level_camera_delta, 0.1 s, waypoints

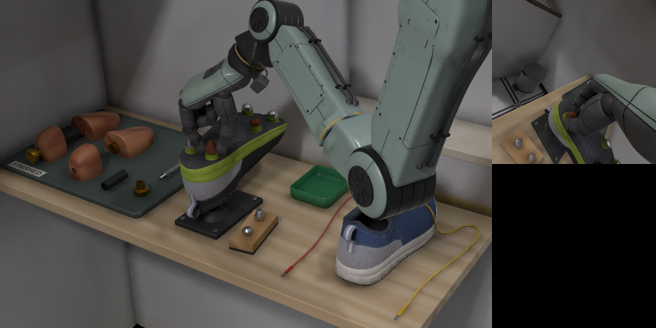R -89 670 1283, 2 99 11, -98 0 20, 6, tips 21 38 149, 21 73 150, 8 54 76, -13 51 67. Camera 1647, -2 49 87, 100 4 0

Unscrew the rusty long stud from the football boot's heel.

R500499500491560504507t500495500i499506500m500501502r500499502
